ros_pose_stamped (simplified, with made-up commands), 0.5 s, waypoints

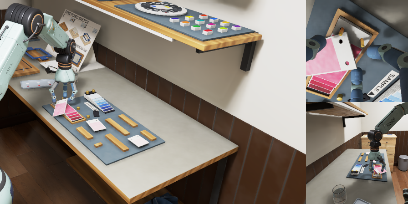R 413 356 56, 0 0 -100, 99 14 0, 52, tips 0 -54 146, 21 12 146, -21 12 147. Base. Camera -144 -1111 833, 53 72 -44, 83 -54 10
pose: {position: {x: 0.4130, y: 0.3559, z: 0.0563}, orientation: {x: -0.658, y: -0.753, z: 0.000, w: 0.001}}
gripper: {position: 0.0523}
thumb: {thumb_x: 0.0000, thumb_y: -0.0542, thumb_z: 0.1462}
index: {index_x: 0.0211, index_y: 0.0121, index_z: 0.1462}
middle: {middle_x: -0.0209, middle_y: 0.0117, middle_z: 0.1466}
base: {forward: 0.0000, left: 0.0000, turn_left: 0.000}

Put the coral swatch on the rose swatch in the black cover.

pose: {position: {x: 0.4140, y: 0.3559, z: 0.0561}, orientation: {x: -0.658, y: -0.753, z: 0.000, w: 0.001}}
gripper: {position: 0.0704}
thumb: {thumb_x: 0.0000, thumb_y: -0.0458, thumb_z: 0.1462}
index: {index_x: 0.0386, index_y: 0.0222, index_z: 0.1462}
middle: {middle_x: -0.0386, middle_y: 0.0224, middle_z: 0.1467}
base: {forward: -0.0002, left: 0.0000, turn_left: 0.000}
